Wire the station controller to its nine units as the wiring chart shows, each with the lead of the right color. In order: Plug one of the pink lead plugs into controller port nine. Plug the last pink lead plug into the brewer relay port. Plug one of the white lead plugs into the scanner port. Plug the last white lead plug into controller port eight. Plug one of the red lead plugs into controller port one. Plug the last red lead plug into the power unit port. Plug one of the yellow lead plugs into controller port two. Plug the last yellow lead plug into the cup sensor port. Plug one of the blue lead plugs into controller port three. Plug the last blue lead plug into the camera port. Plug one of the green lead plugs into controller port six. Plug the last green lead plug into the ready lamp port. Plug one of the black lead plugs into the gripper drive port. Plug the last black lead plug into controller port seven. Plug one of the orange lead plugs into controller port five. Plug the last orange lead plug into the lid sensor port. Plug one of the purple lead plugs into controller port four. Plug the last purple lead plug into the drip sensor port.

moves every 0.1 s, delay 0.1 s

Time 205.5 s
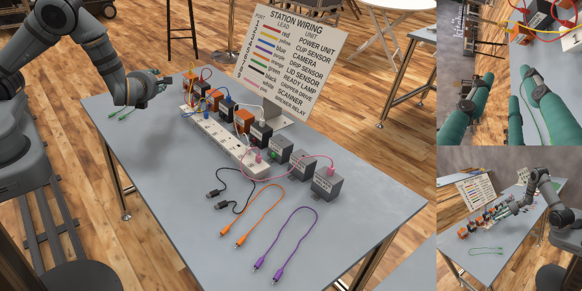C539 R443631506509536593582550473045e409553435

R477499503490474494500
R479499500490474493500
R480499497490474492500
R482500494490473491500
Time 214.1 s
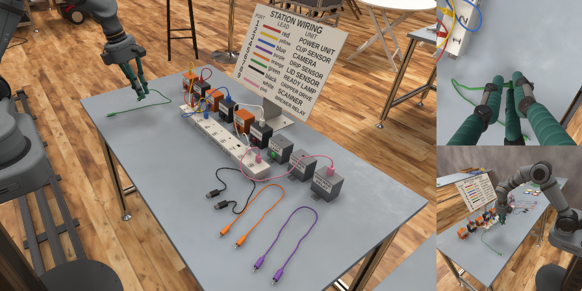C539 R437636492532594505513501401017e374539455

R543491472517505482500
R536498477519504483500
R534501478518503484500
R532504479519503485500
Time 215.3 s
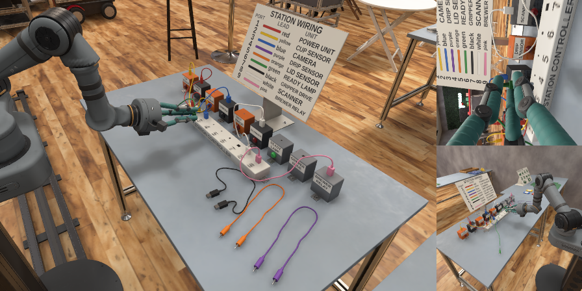C539 R484644463581521554528568432017e413571424

R550526491509501494500
R546521500
R539518505
R530513509
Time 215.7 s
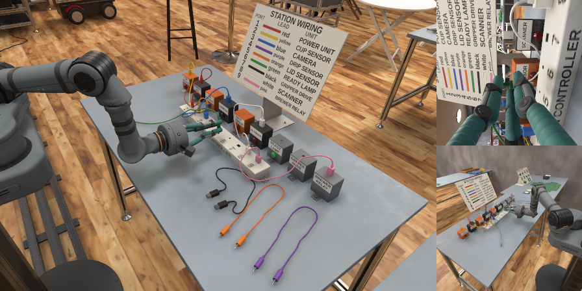C539 R501652461582511556532572438017e423586422

R521509510
R512504508
hold
hold
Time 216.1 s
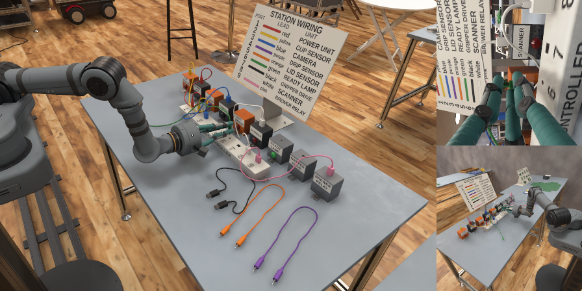C539 R509655465583512555531572438017e428591426

hold
hold
R501503500
R501506499501500500500
R501508499
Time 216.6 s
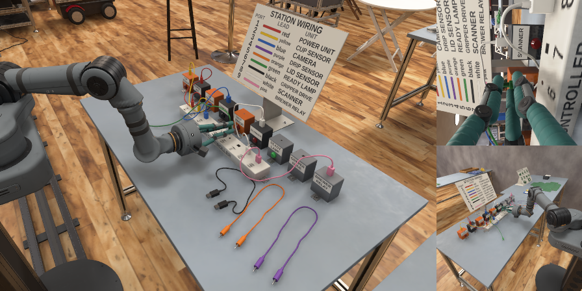C539 R509656465583512555531572438017e428592426

R500508499
R499508500
R500507500
R500506500
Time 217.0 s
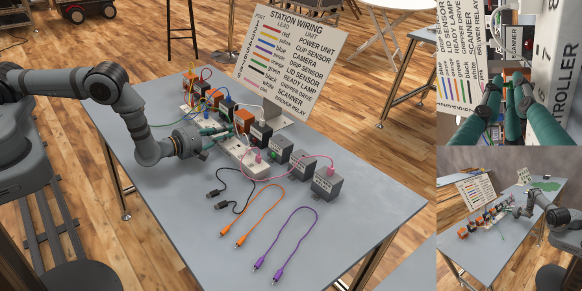C539 R509658464583511555531572438017e429595425

hold
hold
R501507501
R501511501499500502500
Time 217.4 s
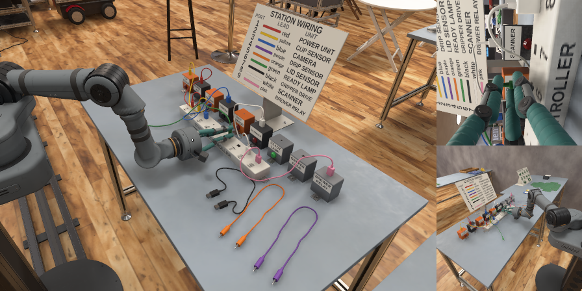C539 R509659464583511555532572439017e429596425

R501514501499500504500
R501517501
R501516501499501502500
R501515501498501501500
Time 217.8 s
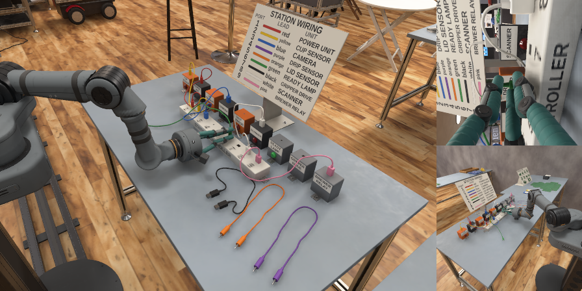C539 R509661464582511556532572439017e430597425

R501515501497501503500
R501514501
R501508501
R501502501500500503500
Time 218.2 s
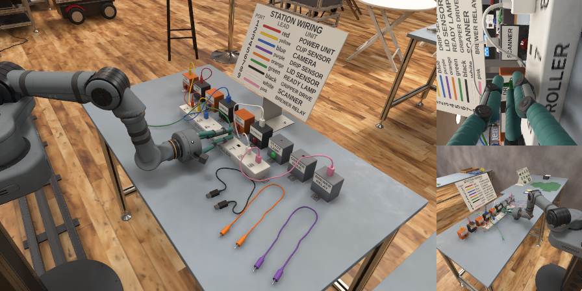C539 R509661464583511555532572438017e430598426

R501501500
hold
hold
R500501500500500500512
hold
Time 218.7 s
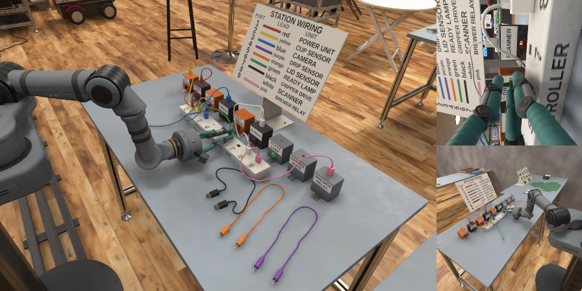C539 R509661464582512555531572438017e429597425

hold
hold
hold
hold
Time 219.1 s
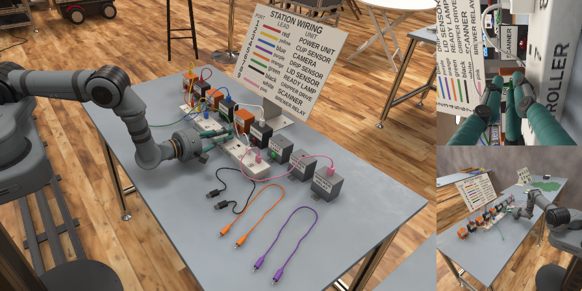C539 R509661464582512556531572438019e429597425

hold
hold
R495498497
R487496491
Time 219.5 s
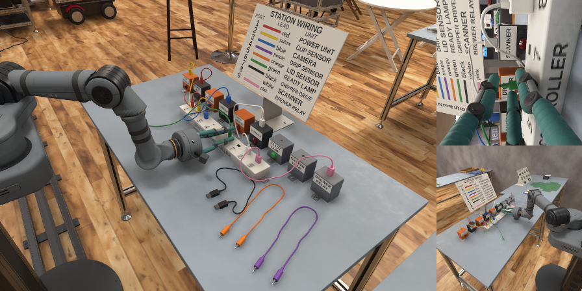C539 R509661464582512555531572438029e429596425

R479487486500501500516
R473473483
R474467490500501505500
R478469506499504514500
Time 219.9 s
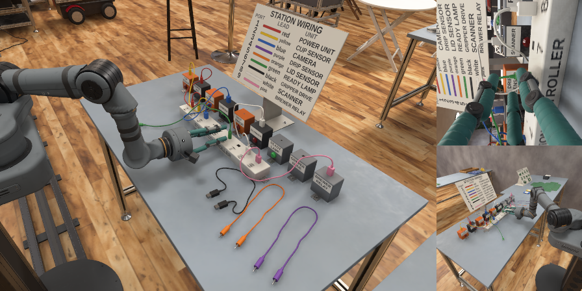C539 R499653458583513554529573438039e423584420

R482478520497506520500
R483487528496507523500
R484494529496508524500
R482497529496508524500
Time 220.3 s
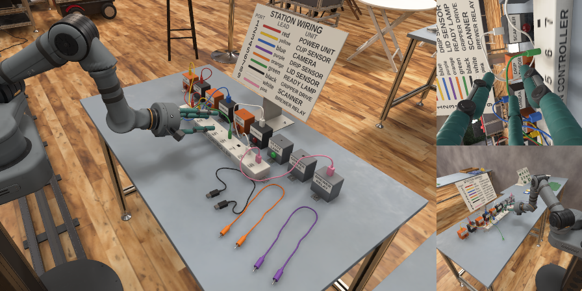C539 R492645465581535547505575434045e414564430

R477498528496508524500
R473499528495508524500
R469501526495508523500
R468502524495508522500
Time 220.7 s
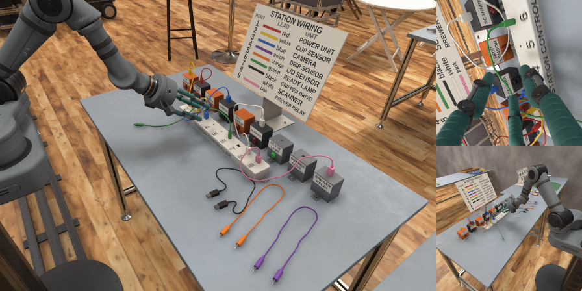C539 R483644477568564535472567432045e402548444

R468503522496507520500
R470504518496506517500
R472505514496505515500
R471505513496504515500
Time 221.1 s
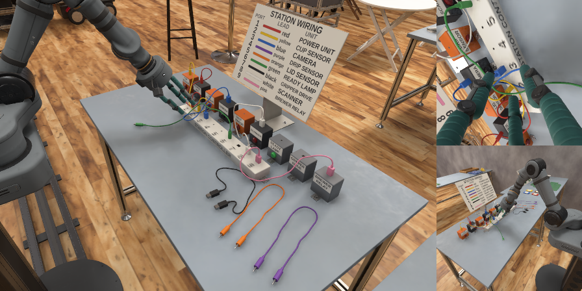C539 R469645487550583524447551433045e398540452

R463507515495504518500e509494509
R453510518494505522500
R447510521494505523500
R446510519494505523500
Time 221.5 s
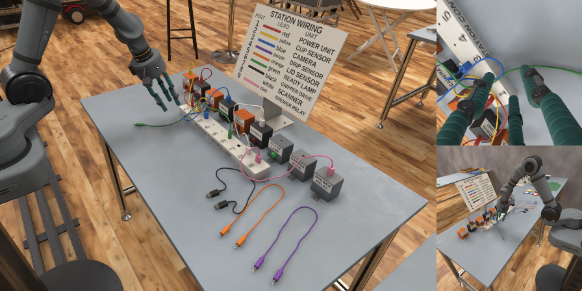C539 R453647494528595514431530434045e400537456

R450509516494505521500
R455508514495504519500
R464506511496503515500
R475505508497502511500
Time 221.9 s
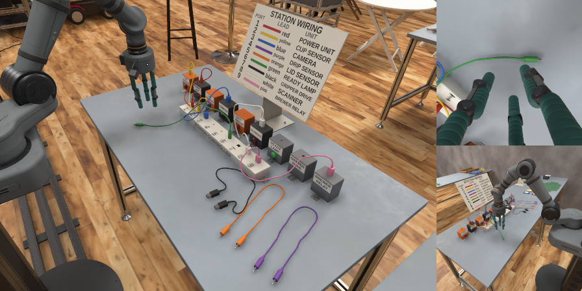C539 R432651501499600504421502438045e402541463

R487503504499501507500
hold
hold
hold
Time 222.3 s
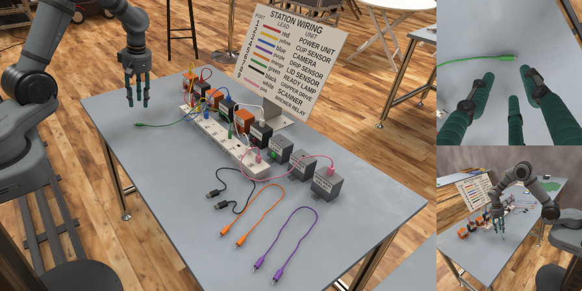C539 R425652503488599502421491440045e404543466

hold
R501501500
hold
hold
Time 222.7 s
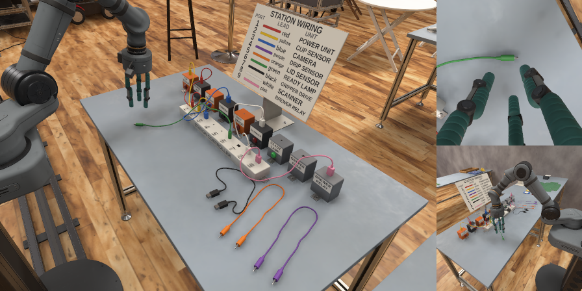C539 R425652503488599502421491440045e404543466

hold
R501511496500500500488
R502523491
R503530488
R503532488
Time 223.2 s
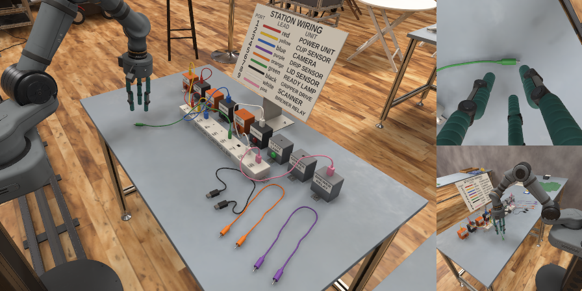C539 R425659501488599502421491440037e407546468

R501529492
R499524496
R499518498
R499513499
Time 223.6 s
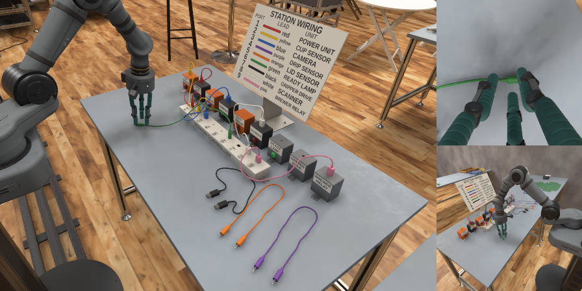C539 R426671498488599502421491440033e411551471

R499508500
R499504501500500499467
hold
hold
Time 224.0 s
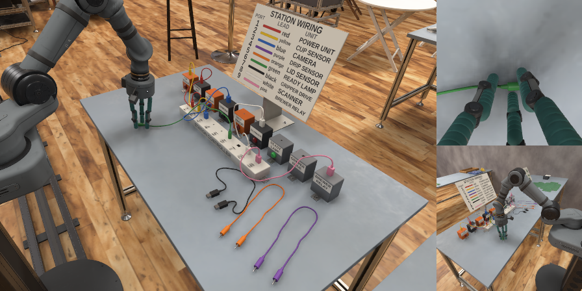C539 R426673498488599502420492440032e412552472

R499502502500499501500
R499501501
hold
hold
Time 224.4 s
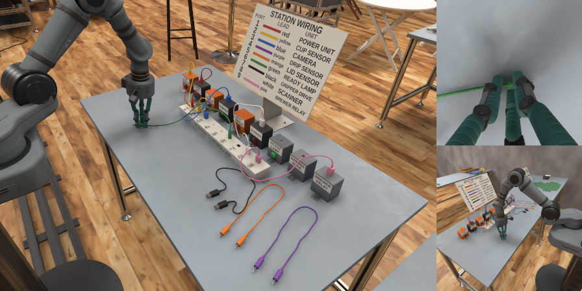C539 R426674498488599502421492439018e412552472

hold
hold
hold
R500488500
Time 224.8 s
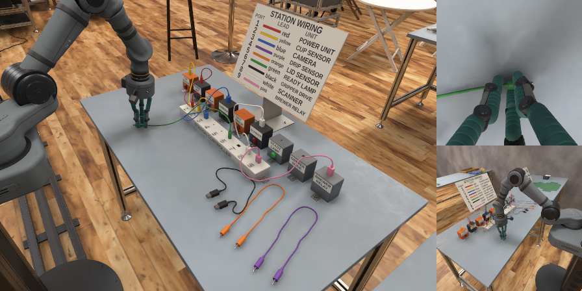C539 R426674498488599502421492439017e412552472

R501474500
R503459499500500499500
R507449497500500498500
R518446492500499494500
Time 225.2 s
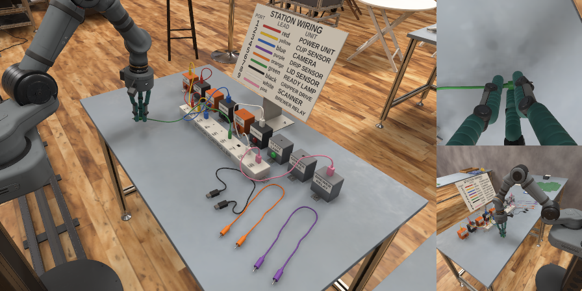C539 R426663498489599502421492439017e408546467

R531450486501499490500e482478472
R543461480502498486500
R552472475502497482500
R558481472503497479500
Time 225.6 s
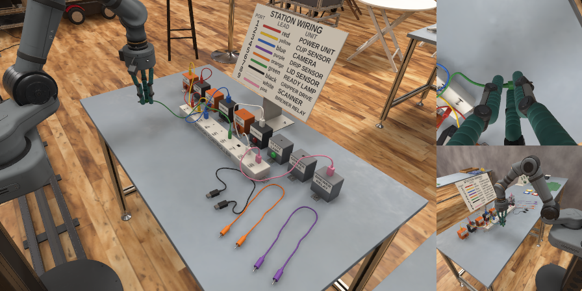C539 R438643492503600505422505438017e401536455

R559485470503496478500
R557487468503495478500
R556488466503494478500
R555490463504494477500
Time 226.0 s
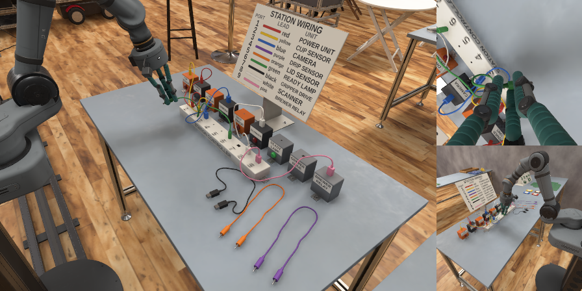C539 R465635477536593511433534434017e399532443

R553491460504492476500
R547492459504491476500
R542493459505490476500
R537494459505490476500
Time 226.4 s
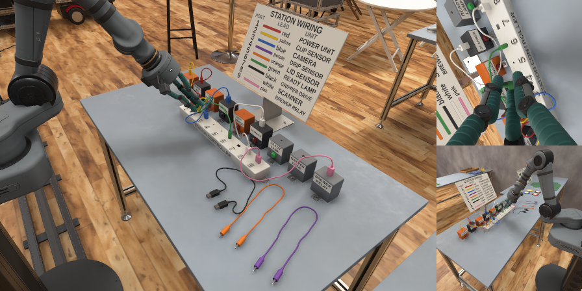C539 R484632462560577521454555430017e401532437

R533496460506490476500
R526500462507490476500e542530458
R519502465507490476500
R514505468507490476500
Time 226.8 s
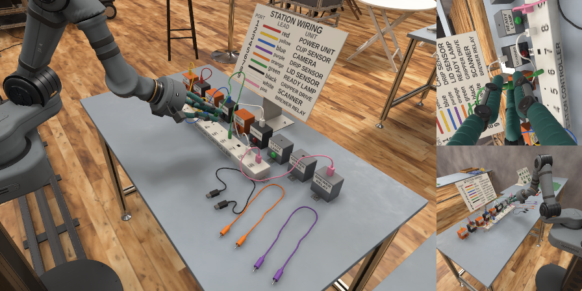C539 R499631444580546539492572431017e421545417

R518508472508490477500
R534513484507491481500
R549516497505494487500
R557517510502497493500
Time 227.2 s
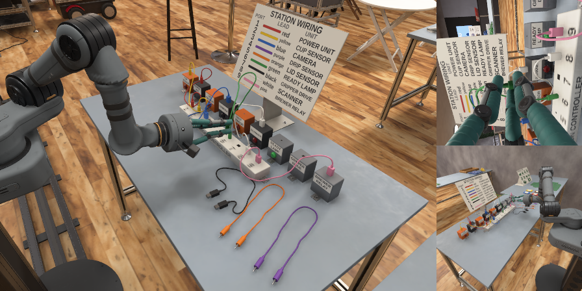C539 R508634434583519552521576438017e435563401

R558516516501500497500
R557515517
R553514517
R545512517
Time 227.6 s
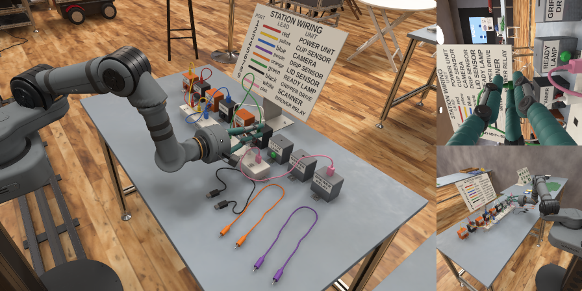C539 R533641440582512556529576442017e450578405

R536510516
R526507514
R518505511
R510503506
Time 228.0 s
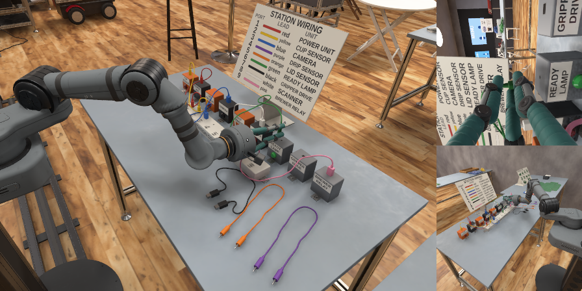C539 R549645446582512556529576441017e457587411

hold
hold
hold
hold
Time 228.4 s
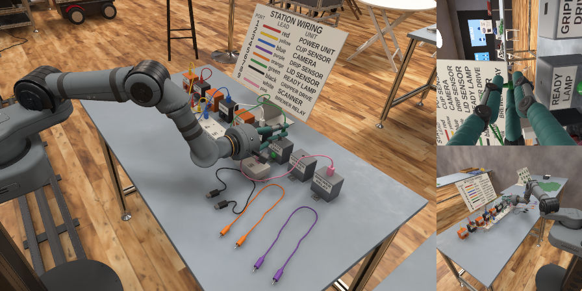C539 R552645448583512555528576441017e458588412

hold
R500503500499500500500
R500505500
R500507501
R500507501
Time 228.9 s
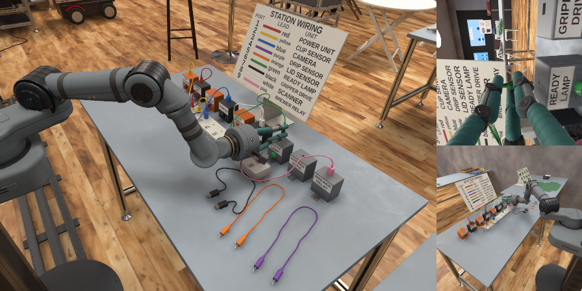C539 R552646448583513555528575440017e458589412

R500508500
R500507499
R500505499
hold
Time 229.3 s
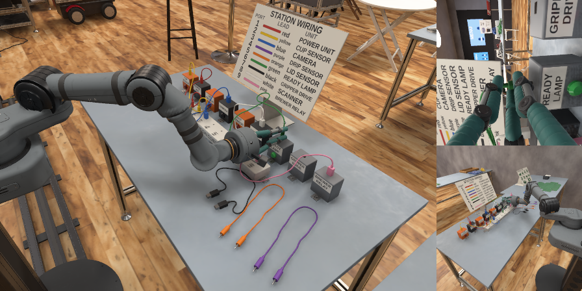C539 R551649448583512555528575441017e458591412

hold
R500507500
R501511500499500502500
R501514499500500503500
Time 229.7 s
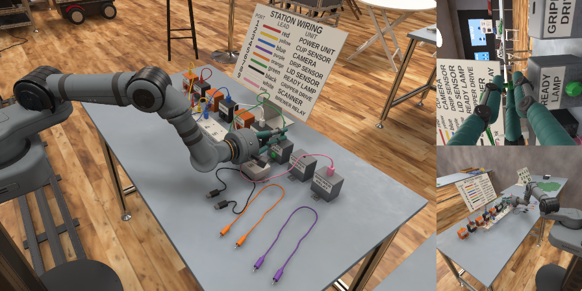C539 R551650448583512555529575441017e459593412

R501517499500501504500
R501518500499501503500
R500514500498501501500
R500514500497501502500
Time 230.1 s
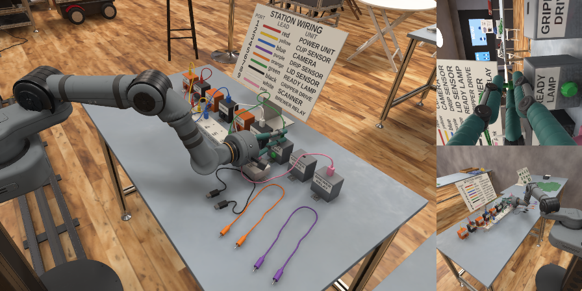C539 R551651448583511555529575441017e459594412

R501513500496500504500
R501507500498500504500
R501502500501500502500
R500501499
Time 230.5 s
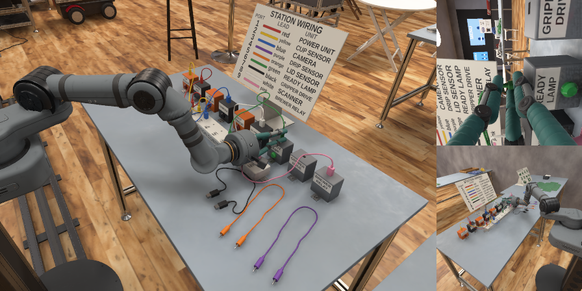C539 R552651448582512555528575441017e459593412

R500500500
hold
hold
hold
R500500500500500500512
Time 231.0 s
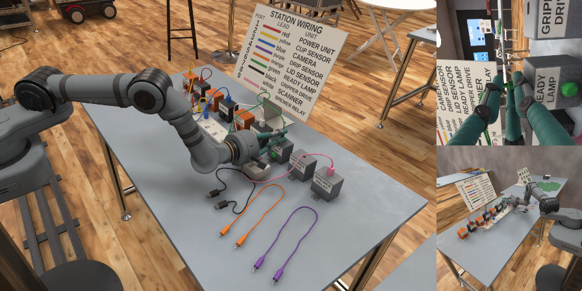C539 R552651448583513555528575441017e459593412

hold
hold
hold
R499500498
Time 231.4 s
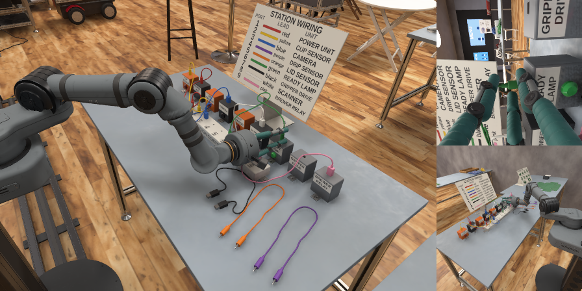C539 R552651448583513555528575441030e459593412

R490497493
R481492487500500500516
R474478483500501500500
R472465481498502501500
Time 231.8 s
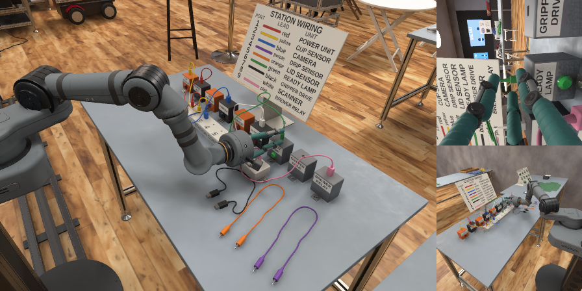C539 R546649444583513554527575440031e457590410

R473465481492505505500
R476472482486509510500
R479482484483512513500
R481490486482512514500
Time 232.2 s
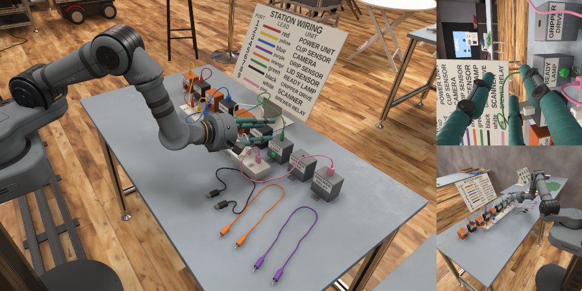C539 R534635435586532539510566426046e441561413

R482496486483511515500
R482498485483511516500
R481500484483510518500
R480502487485508519500
